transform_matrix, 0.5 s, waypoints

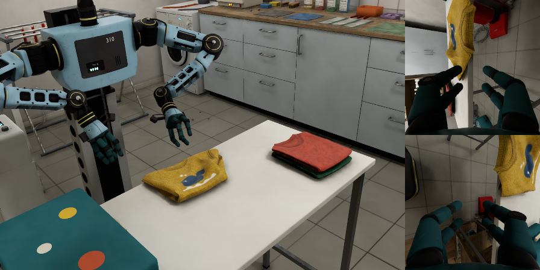R 385 -159 50, 49 20 -85, 86 2 51, 34, tips 19 -25 131, 19 25 131, -19 25 131, -19 -26 131. L 429 109 29, 86 -26 -43, -45 0 -89, 35, tips 19 25 131, 19 -26 131, -19 -26 131, -19 26 131. Base. Camera 1433 -610 688, -69 56 -47, 65 75 -6
right matrix: -0.119 0.861 0.494 0.385 0.979 0.018 0.204 -0.159 0.166 0.508 -0.845 0.050; gripper: 0.034; thumb: 0.019 -0.025 0.131; index: 0.019 0.025 0.131; middle: -0.019 0.025 0.131; ring: -0.019 -0.026 0.131
left matrix: -0.234 -0.447 0.863 0.429 -0.966 0.003 -0.260 0.109 0.114 -0.894 -0.433 0.029; gripper: 0.035; thumb: 0.019 0.025 0.131; index: 0.019 -0.026 0.131; middle: -0.019 -0.026 0.131; ring: -0.019 0.026 0.131
base: 0.000 0.000 0.000

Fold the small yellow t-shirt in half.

right matrix: -0.226 0.405 0.886 0.433 0.969 0.004 0.245 -0.101 0.096 0.915 -0.393 0.007; gripper: 0.035; ring: -0.019 -0.025 0.130
left matrix: -0.241 -0.365 0.899 0.442 -0.966 0.004 -0.257 0.082 0.091 -0.931 -0.354 0.004; index: 0.019 -0.025 0.132; middle: -0.019 -0.026 0.132
